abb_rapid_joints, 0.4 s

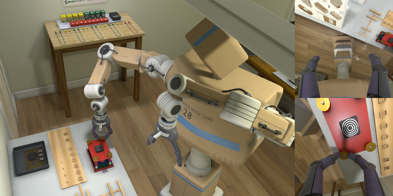R joints 14 83 -49 112 -60 -19 156, 201 -481 916, -1 0 -100, 70 -71 -1, 19, tips 0 -18 146, 0 17 146. L joints 129 -12 -95 90 -75 38 -74, 284 -21 1233, 0 0 -100, 0 -100 0, 126, tips 0 75 146, 0 -74 147. Torso joints 662. Base. Camera 915 409 2095, -60 -50 -62, -67 74 5
T_ROB_R: MoveAbsJ [13.9,82.7,-48.8,111.8,-60.0,-18.7,156.2], vmax, fine, tool0;
T_ROB_R: g_MoveTo 18.7;
T_ROB_R: Set_thumb [0.0,-18.1,146.1];
T_ROB_R: Set_index [0.0,17.2,146.1];
T_ROB_L: MoveAbsJ [128.9,-12.0,-95.3,90.5,-74.9,37.6,-74.2], vmax, fine, tool0;
T_ROB_L: g_MoveTo 126.1;
T_ROB_L: Set_thumb [0.0,74.6,146.0];
T_ROB_L: Set_index [0.0,-74.0,146.6];
Set_torso [662.3];
Set_base [0.0,0.0,0.0];

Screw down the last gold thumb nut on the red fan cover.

T_ROB_R: MoveAbsJ [14.5,82.6,-49.4,111.8,-60.0,-18.8,131.1], vmax, fine, tool0;
T_ROB_R: g_MoveTo 23.4;
T_ROB_R: Set_thumb [0.0,-21.9,146.2];
T_ROB_R: Set_index [0.0,20.3,146.2];
T_ROB_L: MoveAbsJ [128.8,-11.9,-95.3,90.5,-74.9,37.6,-74.2], vmax, fine, tool0;
Set_base [0.2,0.1,0.0];
